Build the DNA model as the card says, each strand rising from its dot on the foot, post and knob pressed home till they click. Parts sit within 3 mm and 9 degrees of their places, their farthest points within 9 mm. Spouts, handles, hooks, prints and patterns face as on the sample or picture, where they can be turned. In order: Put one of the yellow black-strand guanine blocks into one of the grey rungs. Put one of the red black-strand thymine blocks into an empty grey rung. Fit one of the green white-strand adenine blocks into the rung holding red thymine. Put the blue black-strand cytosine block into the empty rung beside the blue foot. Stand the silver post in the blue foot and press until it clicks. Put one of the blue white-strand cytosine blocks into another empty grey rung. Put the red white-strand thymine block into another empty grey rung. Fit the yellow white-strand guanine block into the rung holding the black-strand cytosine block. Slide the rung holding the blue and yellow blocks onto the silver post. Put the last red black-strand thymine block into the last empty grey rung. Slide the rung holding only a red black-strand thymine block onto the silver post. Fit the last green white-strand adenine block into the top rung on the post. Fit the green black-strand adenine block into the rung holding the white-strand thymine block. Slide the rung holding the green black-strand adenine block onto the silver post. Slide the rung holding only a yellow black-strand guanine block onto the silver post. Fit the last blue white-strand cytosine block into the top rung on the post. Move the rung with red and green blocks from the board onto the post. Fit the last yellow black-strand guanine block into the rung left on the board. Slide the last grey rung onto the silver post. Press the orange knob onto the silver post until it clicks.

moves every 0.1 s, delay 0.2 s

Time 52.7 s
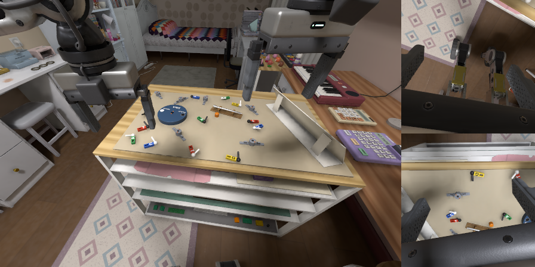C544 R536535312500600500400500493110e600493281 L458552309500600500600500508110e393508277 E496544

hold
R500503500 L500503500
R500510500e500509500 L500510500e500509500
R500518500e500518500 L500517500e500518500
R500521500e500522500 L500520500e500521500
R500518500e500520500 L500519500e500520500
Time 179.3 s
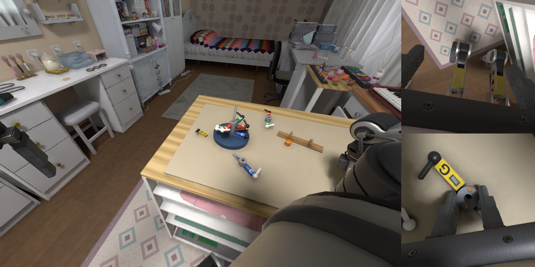C541 R612602300525594476429501429027e617525248 L422553277500600500582500557110e383508217 E466541

R498480501500499500504
R489471508500493500500
R478466516500486500500
R466469526500478500500e503500527
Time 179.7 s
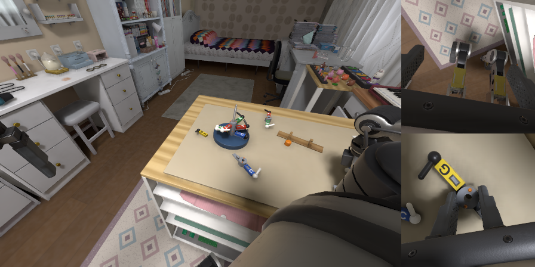C541 R609594301526594477432501426027e617523248 L422553277500600500582500557110e383508217 E466541

R457475533499471500500e504502541
R452479537499468500500e500493553
R450480537500468500500e496499556
R450480536500468501500e492511556
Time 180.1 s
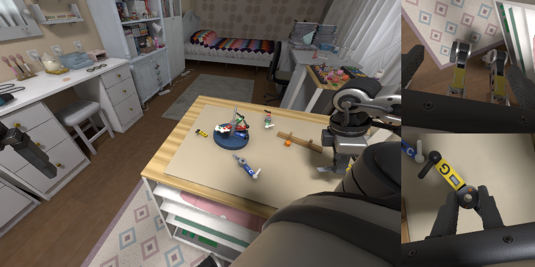C541 R592582315533594489467500406027e618521264 L422553276500600500582500557110e383508217 E466541

R450479537500468501500e487513557
R450479538500468500500
R449480537500467500500
R449480537501468500500
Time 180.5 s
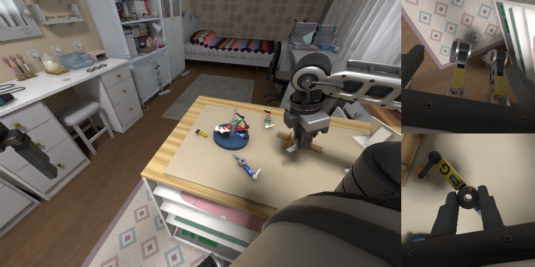C541 R570573331534594505516500401027e612526290 L422554276500600500582500557110e383508217 E466541

R450480537501468500500
R452480534500470500500
R456482530500473501500
R467487523501479501500
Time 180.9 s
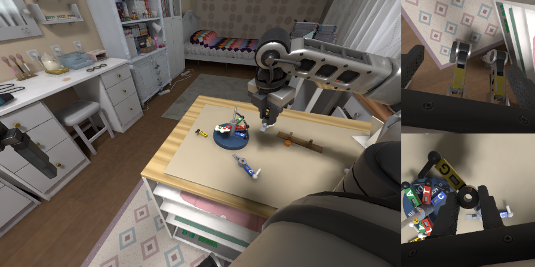C541 R548564347528594520560499420027e598528311 L422553277500600500582500557110e383508217 E466541

R478492516501486500500
R489496508501493500500
hold
hold
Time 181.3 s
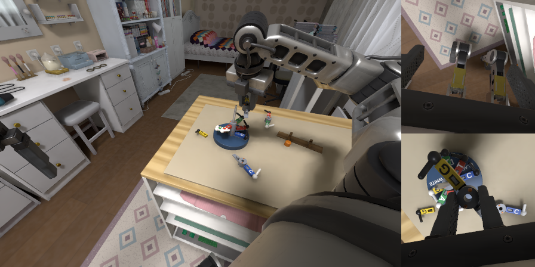C541 R537560354522594527577500436027e590529318 L422553277500600500582500557110e383508217 E466541

R501500500
R500500502
R496501510499500500500
R492502518499499500500
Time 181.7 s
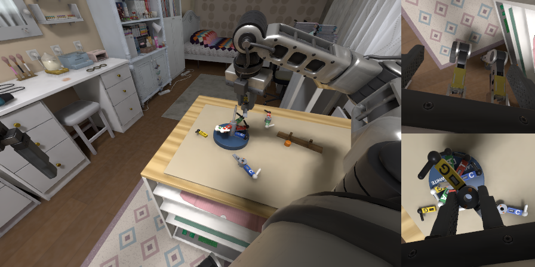C541 R537560355522594527577500436027e590529318 L422553277500600500582500557110e383508217 E466541

R492502519
R493502516500499500500
R495501512
R496501509500499500500
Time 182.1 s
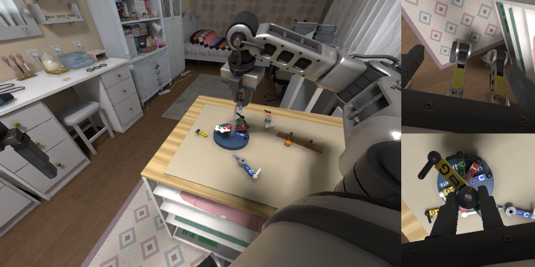C541 R534561362522594526578499437027e586530322 L422553277500600500582500557110e383508217 E466541

R497502506
R499503503
R500505501
R500508500
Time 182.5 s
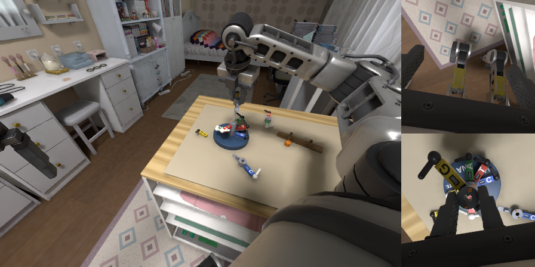C541 R532562365521594526578499438027e584530323 L422553277500600500582500557110e383508217 E466541

R500511500
R500514500
R500520500
R500526500e505503497
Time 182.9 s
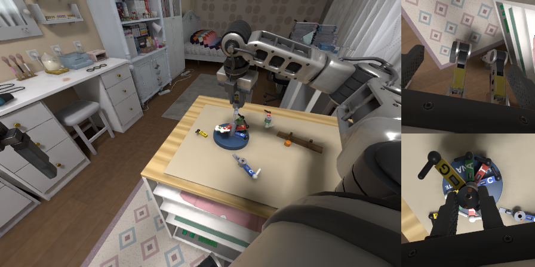C541 R532567365521594526578499438027e585531322 L422553277500600500582500557110e383508217 E466541

R501528500e504503497
R500526500e505504497
R500520500
R500511500
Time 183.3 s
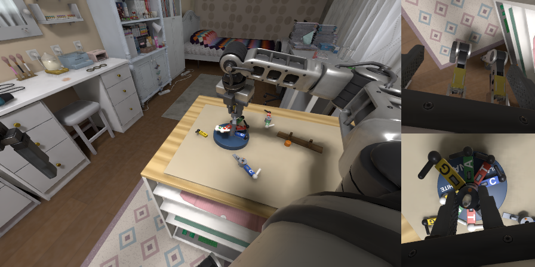C541 R532578365521594526578500438027e586533321 L422553277500600500582500557110e383508217 E466541

R501506499
R501505500
hold
R501501500500500500500
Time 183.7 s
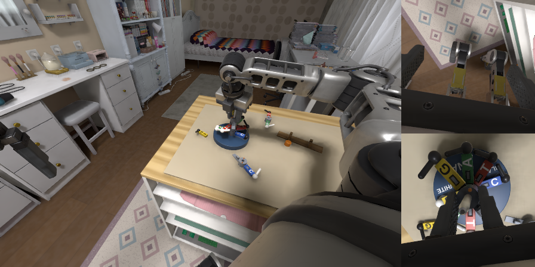C541 R532582365521594526578500438027e586534321 L422553277500600500582500557110e383508217 E466541

hold
hold
R501501499500500500516
hold
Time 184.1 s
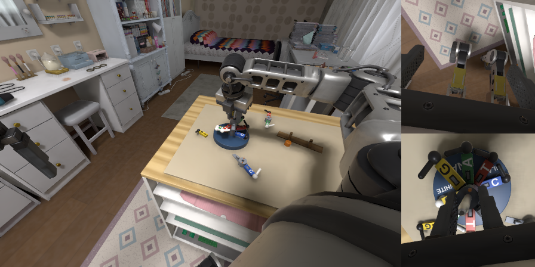C541 R532582365521594526578500438027e587534321 L422553277500600500582500557110e383508217 E466541

R500500500
hold
R498495499
R497487496
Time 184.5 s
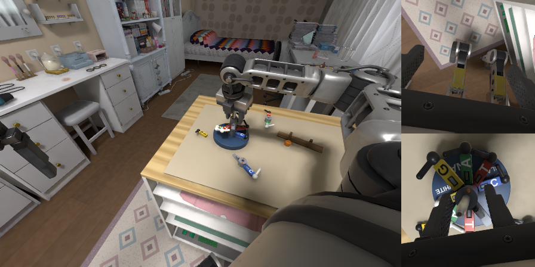C541 R532582365521594526578500438043e587534321 L422553277500600500582500557110e383508217 E466541

R492479489
R485475479
R499482474499503501500
R530497476497507502500
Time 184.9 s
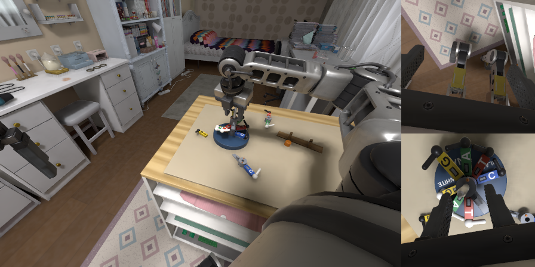C541 R529574360521594526578500438043e585532322 L422553277500600500582500557110e383508217 E466541

R553509480495510503500
R559512481495510504500
R558512480496510504500
R558512480496511504500
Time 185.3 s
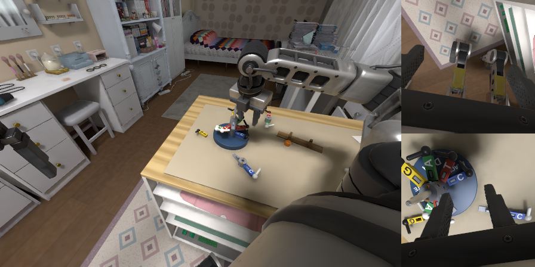C541 R547576350519596519570500428043e601529308 L422553277500600500582500557110e383508217 E465541

R558511481496511504500e529489446
R558511481497510504500e523490444
R557512481497510504500e517491447
R557511481497511504500
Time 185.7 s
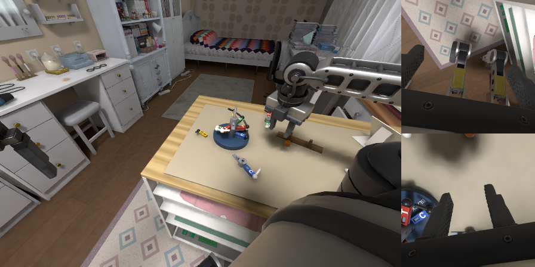C541 R573581342515598511557500418043e614523283 L422553276500600500582500557110e383508217 E466541

R557511482497511505500
R558511481497510504500
R557511481498510504500e501498467
R557511481498510504500e500502473
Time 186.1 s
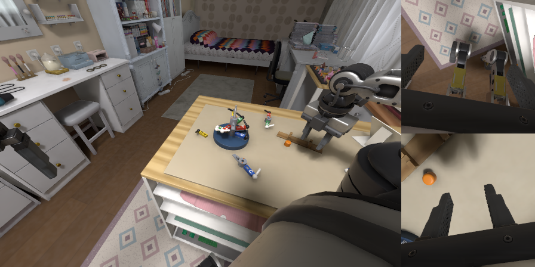C541 R598586333509599504543500410043e618520264 L422554277500600500582500557110e383508217 E466541

R555510483498510505500e500504479
R551509484498509504500e500505486
R541508486499508503500
R529506491500506502500
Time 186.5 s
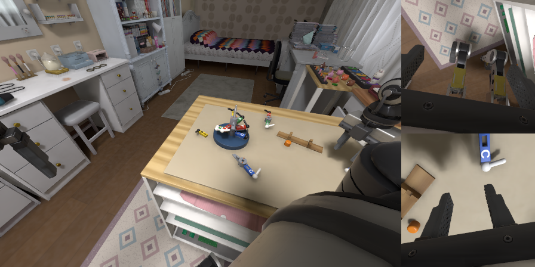C541 R622591325502600500530500404043e618522254 L422553277500600500582500557110e383508217 E466541

R517503495500503501500
R507501498
hold
hold
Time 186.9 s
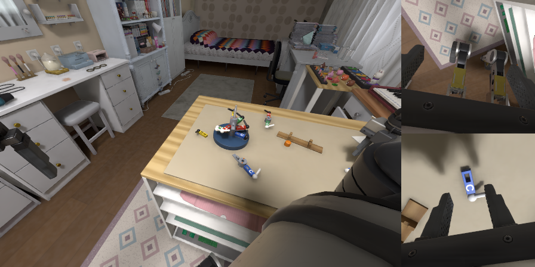C541 R631592322500600500524500403043e618523253 L422554277500600500582500557110e383508217 E466541

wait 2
R499510500500501500490
R499519500
R500522500
R500522500
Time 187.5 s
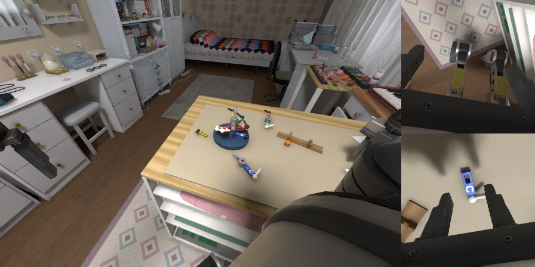C541 R631595322500600500523500403043e618523254 L422554277500600500582500557110e383508217 E466541

R500518500e501509505
R500513500
R500507500
hold
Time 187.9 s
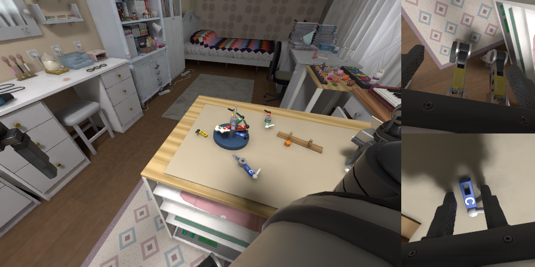C541 R631604322500600500523500403033e618526255 L422553277500600500582500557110e383508217 E466541

hold
hold
R500500500500500500477
hold
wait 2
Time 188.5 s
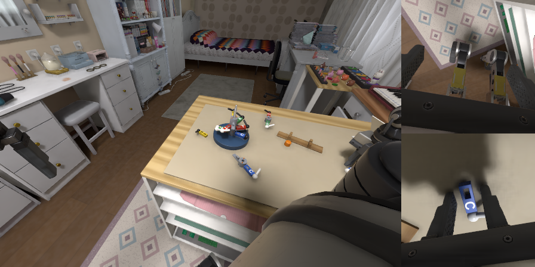C541 R631605322500600500523500403018e618526255 L422553277500600500582500557110e383508217 E466541

R500494500
R500485500500500500495
R492477502500498500500
R480470507499493500500
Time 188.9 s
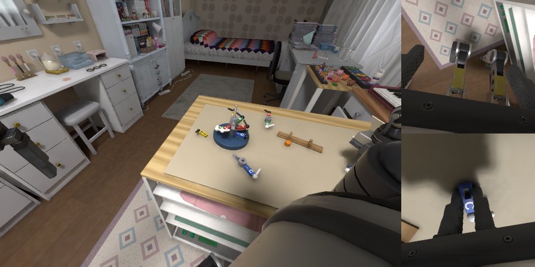C541 R631603322500600500523500403014e618525255 L422553277500600500582500557110e383508217 E466541

R465471512499488500500e500495505
R451480516500484501500
R444486519500482501500
R441488520500481500500
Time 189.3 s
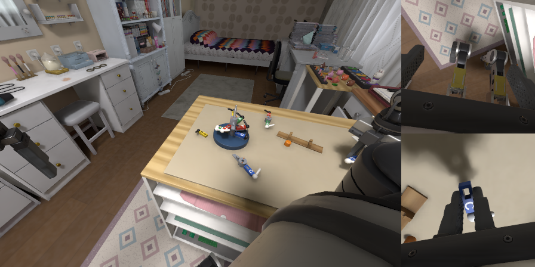C541 R619591326500600500536500407014e618522256 L422553277500600500582500557110e383508217 E466541

R441488520500481500500e499503531
R441488519500481501500e497506536
R441488520500481501500e495505539
R441489520500481501500e492507543
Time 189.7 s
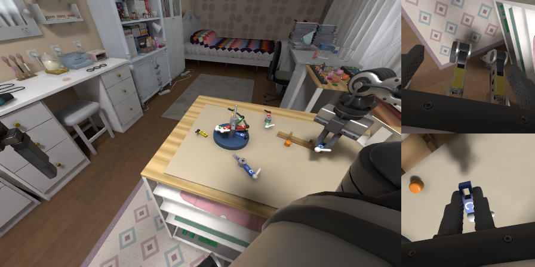C541 R594586335501600500561499421014e617523270 L422553277500600500582500557110e383508217 E466541

R441489520500481501500
R442488520500481500500
R442488519500481500500
R441488520500481500500
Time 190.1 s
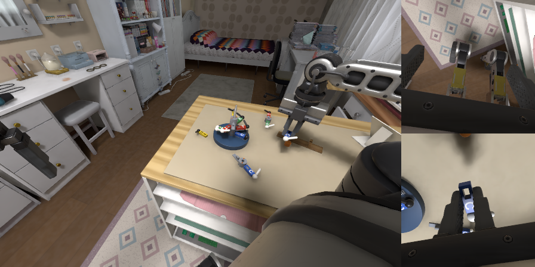C541 R567581344500600500582500442014e612526291 L422553277500600500582500557110e383508217 E466541

R443489519500482501500
R447490518500483501500
R457491515501486500500
R469493511501490500500
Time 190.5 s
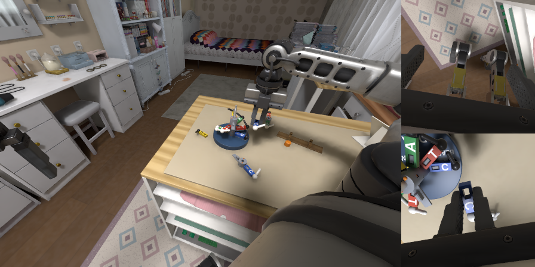C541 R542576352500600499595500467014e597530312 L422554277500600500582500557110e383508217 E466541

R482496506500494500500
R493499502
hold
hold
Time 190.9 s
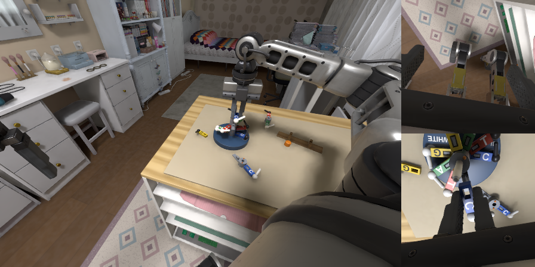C541 R530573356500600499598500481014e590531319 L422554277500600500582500557110e383508217 E466541

hold
R500512501501501501500
R500522501502502501500
R501521500
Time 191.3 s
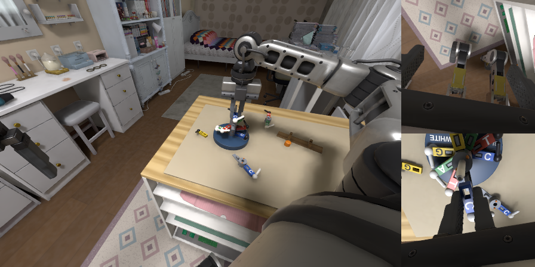C541 R530574356500600500598500480014e591531318 L422554277500600500582500557110e383508217 E466541

R500514500
R500510500
R500509500
R500506500
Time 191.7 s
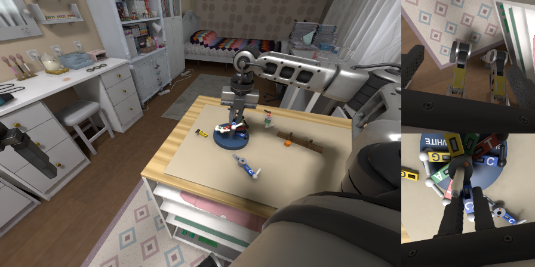C541 R530582357499600501598501479014e591532317 L422554277500600500582500557110e383508217 E466541

hold
R500500500
hold
R500500500500500500519
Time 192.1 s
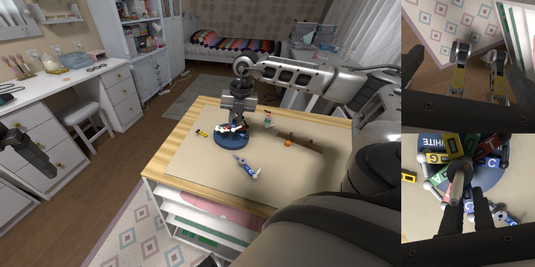C541 R530584357499600501598501479014e591532317 L422554277500600500582500557110e383508217 E466541

hold
hold
hold
R500498500
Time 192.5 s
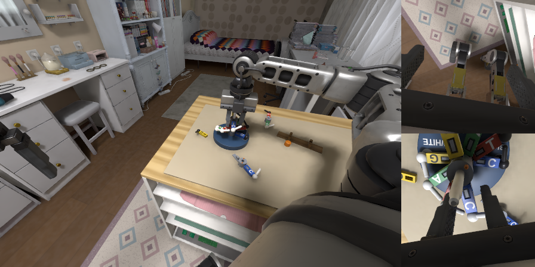C541 R530584357499600501598501479033e591532317 L422554277500600500582500557110e383508217 E466541

R500490500
R504483500501500499500
R520485496504500498500
R539491494509499498500
R551501504513499498500
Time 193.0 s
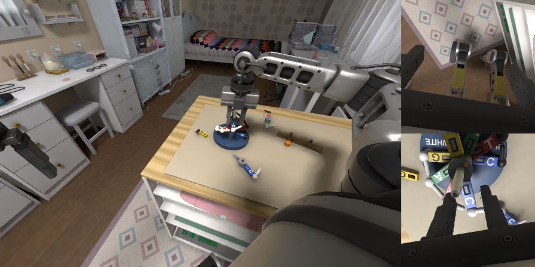C541 R532579356500600503598500479033e594531315 L422554276500600500582500557110e383508217 E465541

R555510517516499497500
R553514530518499496500e523493468
R548514541519499495500e514498479
R542513548519499496500
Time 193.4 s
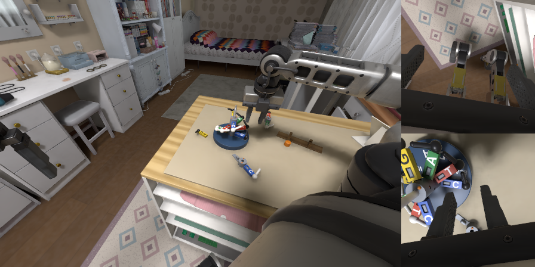C541 R554580360504597524598501480033e607527299 L422554277500600500582500557110e383508217 E466541

R538513551519499496500
R534512550518499496500
R529510546516499497500
R522507535512499498500
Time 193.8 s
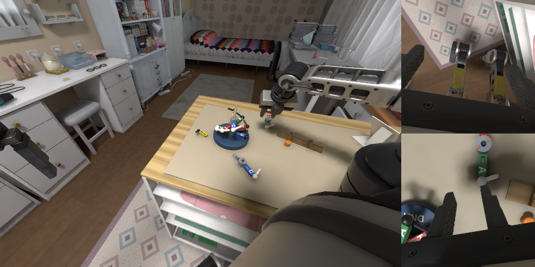C541 R573586381510586550598499482033e609527296 L422553277500600500582500557110e383508217 E466541

R514505523508500499500
R506503511
R501501504502500500500
hold
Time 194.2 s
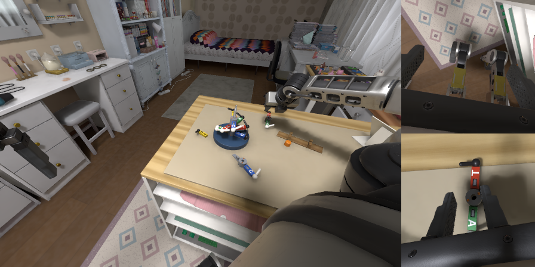C541 R581589394511577563599499483033e608527299 L422553277500600500582500557110e383508217 E466541

hold
R501508500500500500510
R501518500
R501522501
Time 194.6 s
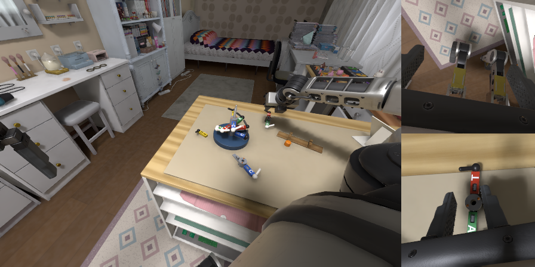C541 R581589395511576564599500483034e608527299 L422553277500600500582500557110e383508217 E466541

R500522500
R500518500
R500514500
R500507500
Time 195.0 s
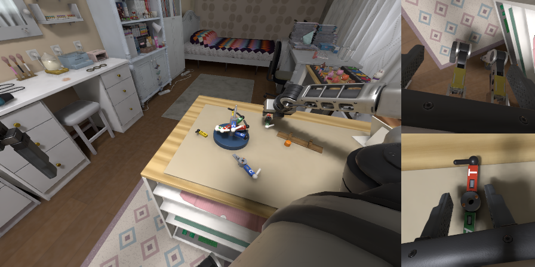C541 R582599395511577563599500483043e606529301 L422553277500600500582500557110e383508217 E466541

hold
hold
hold
R500500500500500500478
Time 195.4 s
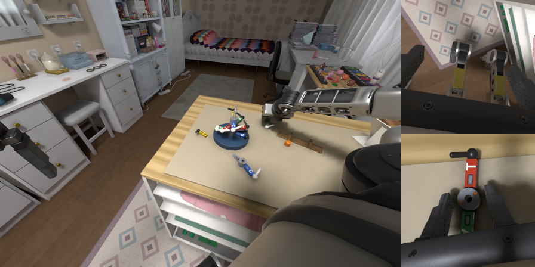C541 R582602395511576564599500483043e606529302 L422553277500600500582500557110e383508217 E466541

hold
hold
hold
R500498500500500500494
R500490500
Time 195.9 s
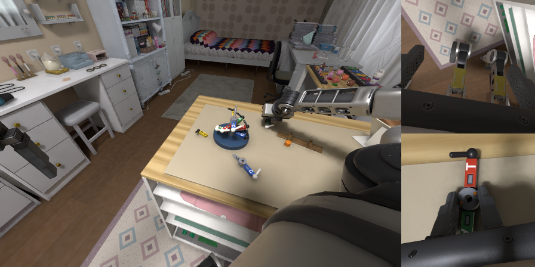C541 R582602395511576564599500483026e606529302 L422553277500600500582500557110e383508217 E466541

R498479499500499500500
R489467492500494500500
R479458484500487500500
R467457475500479500500e513495476
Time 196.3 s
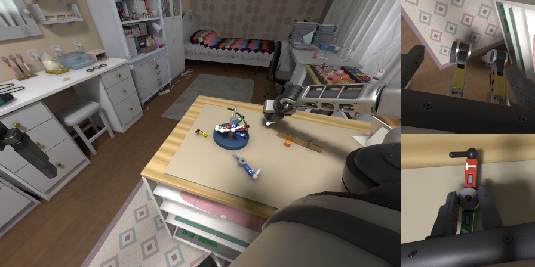C541 R580593393509576564599500487026e608527298 L422553276500600500582500557110e383508217 E466541

R458461469500473501500
R454463465500471501500
R453463463500470500500
R455465464499471500500
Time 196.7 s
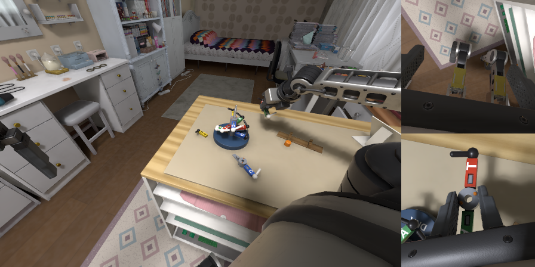C541 R563575380485576563597500523026e613524288 L422553277500600500582500557110e383508217 E466541

R459468468499474500500
R468475475500480501500
R479484483500486501500
R489492491500492500500
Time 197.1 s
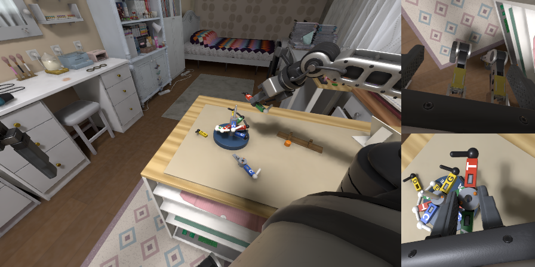C541 R546561367463576553582500558026e614523284 L422553277500600500582500557110e383508217 E466541

hold
hold
hold
hold
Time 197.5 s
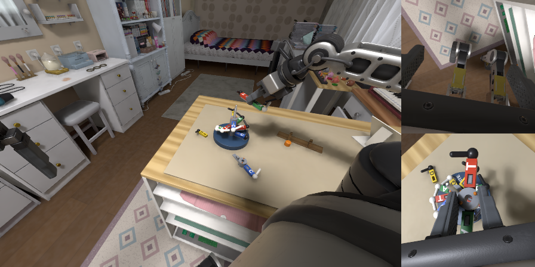C541 R543559364459576550577500563026e614523284 L422553277500600500582500557110e383508217 E466541

R489501502
R479501503
R478502503500501499500
R482502503
R486501502
